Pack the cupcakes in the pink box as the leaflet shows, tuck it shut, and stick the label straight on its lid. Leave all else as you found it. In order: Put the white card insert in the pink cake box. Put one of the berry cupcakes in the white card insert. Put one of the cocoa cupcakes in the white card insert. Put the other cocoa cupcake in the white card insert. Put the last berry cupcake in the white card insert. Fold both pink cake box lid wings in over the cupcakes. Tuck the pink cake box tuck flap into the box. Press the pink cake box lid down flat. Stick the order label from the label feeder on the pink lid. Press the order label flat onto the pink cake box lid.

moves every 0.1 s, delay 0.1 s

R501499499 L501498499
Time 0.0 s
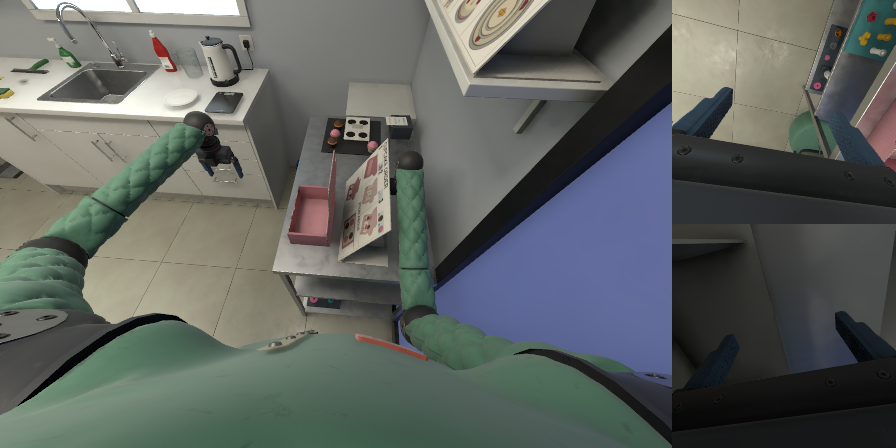C557 R561686394500600500600500491110e562675276 L391665416500600500600500491110e341618299 E505557

R501499499 E510495
E535485
E566472
E587462
E588462
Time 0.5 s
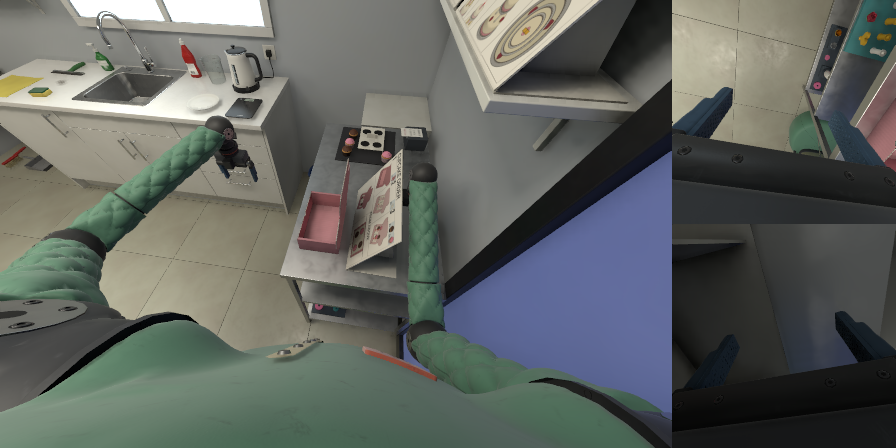C553 R585687382500600500597500476110e568677265 L421667429500600500597500476110e353619322 E514553

E565471
hold
L500498498
hold
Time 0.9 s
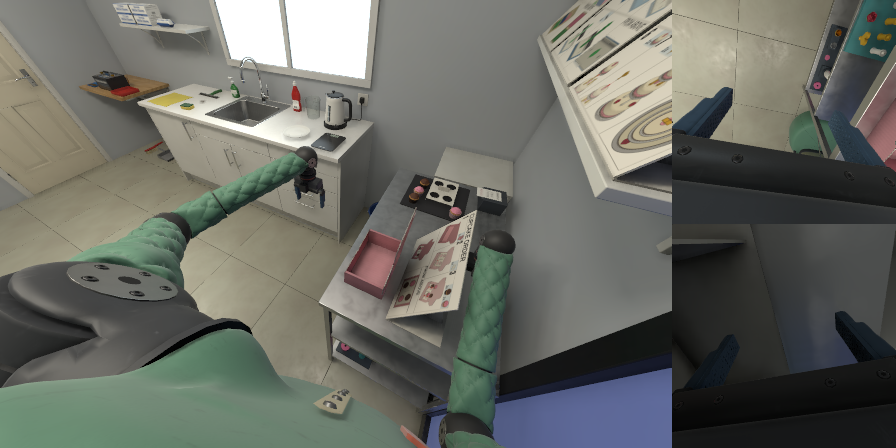C546 R622689352500600500587500451110e574679244 L476669441500600500587500451110e382621356 E529546

hold
hold
hold
R511496501504500498490 L492497502502498499500
R523491504508500496473 L483497505504497497500
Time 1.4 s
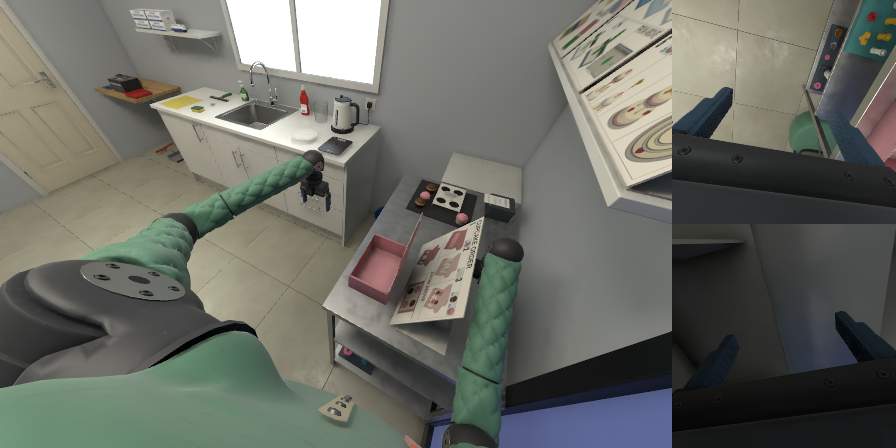C546 R623689351500600500587500450110e574679243 L478669441500600500587500450110e382621357 E530546

R529481507511500494500 L477496506505496497500
R528471509514500492470 L476496506505496497500
R521459511515500491500 L477496507506496496500
R513452511515500491484 L477497507506496496500
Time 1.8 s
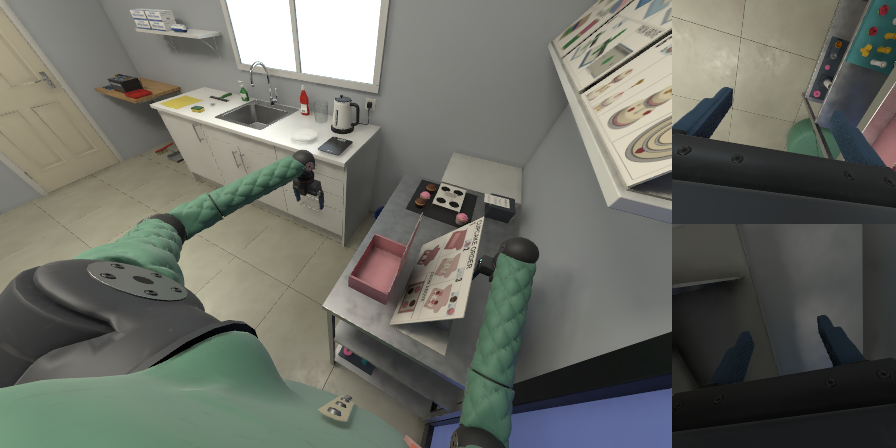C546 R634680355510598517587500450068e579678241 L468668445504600507589499455110e373618352 E530546

R508448512516500491500 L477497507505496497500
R507448512516500491488 L477497507505496497500
R506447511515500492500 L477497507505496496500
R502446511514500492496 L477496507505496496500
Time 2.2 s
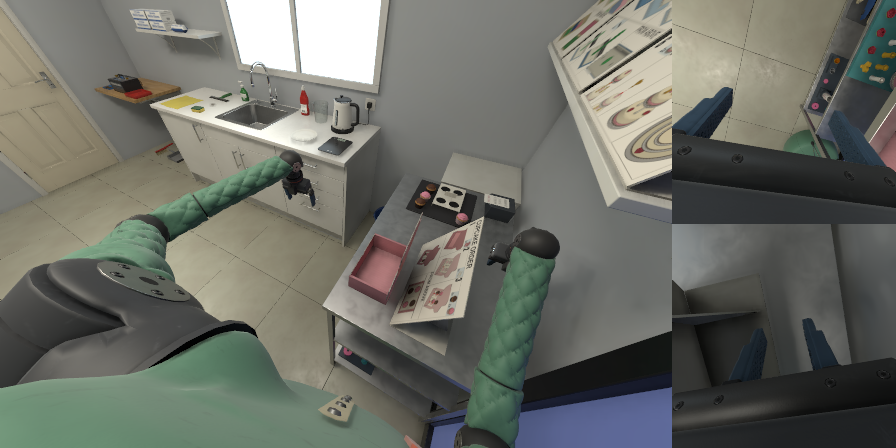C546 R638659360522590538587500450039e581677243 L459668448509598515592498460110e365614348 E530546

R494449508513500493500 L478496506505496497500
R486450506511500493500 L479497505505496497500
R479453504510500494500 L487497503
R476455504509500495500
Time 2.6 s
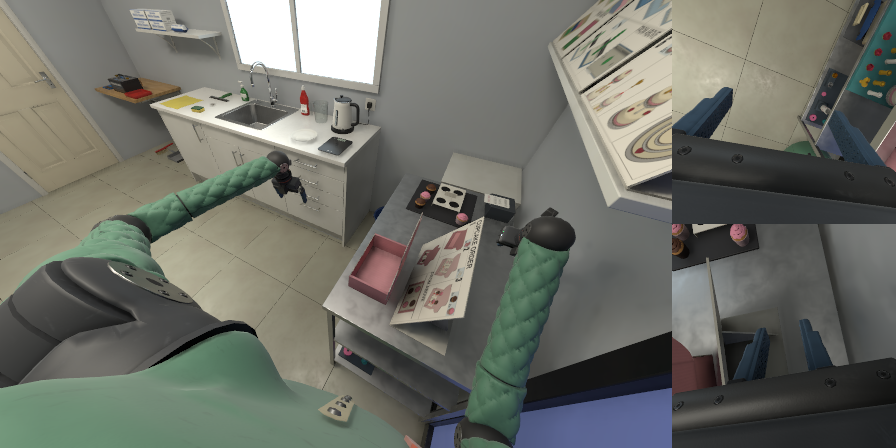C546 R634638364531579553587499450035e580676247 L450667451513597522594495465110e359610344 E530546

R479462503507500497500
R485471502505500498500
R492484500503500499500
hold
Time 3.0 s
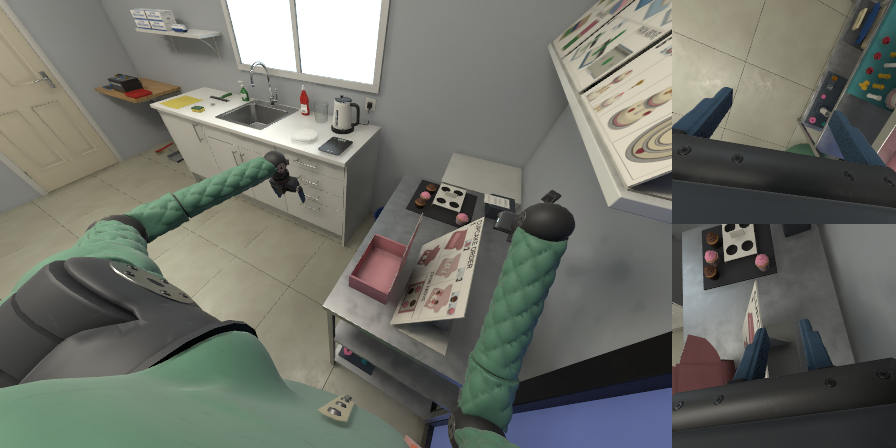C546 R626624366534572560587500450035e579675251 L450667452513597522594495465110e360610344 E530546

hold
R500499498
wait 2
R501499498 L500498498
R501498497 L500497497
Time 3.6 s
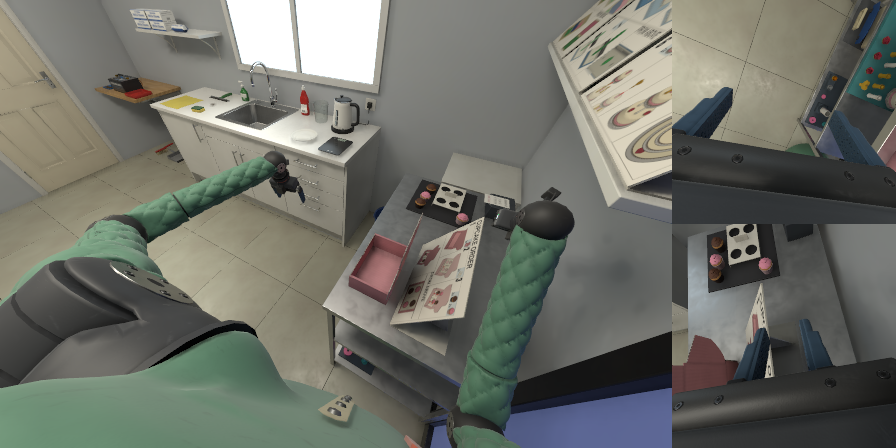C546 R626623366534572560587500450035e578675251 L450667452513597522594495465110e359610344 E530546

hold
hold
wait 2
B500501499
B499503498
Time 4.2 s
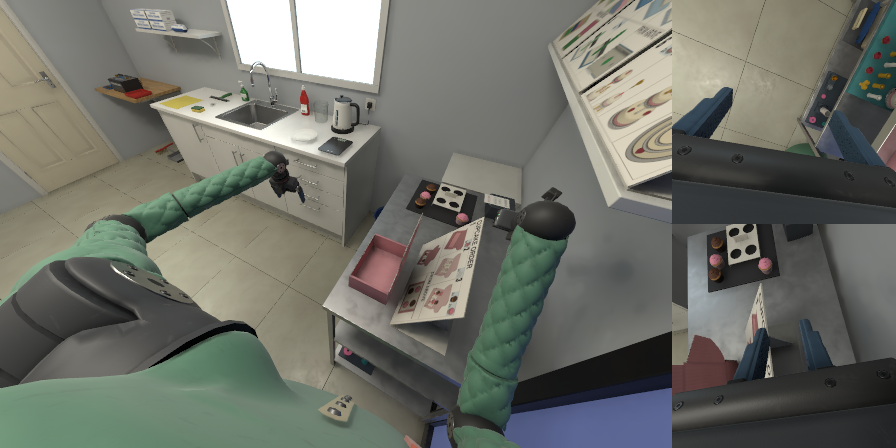C546 R626623365534572560587500450035e578675251 L450667451513597522594495465110e359610344 E530546

B499505497
B498506495
B498508494
B497510493
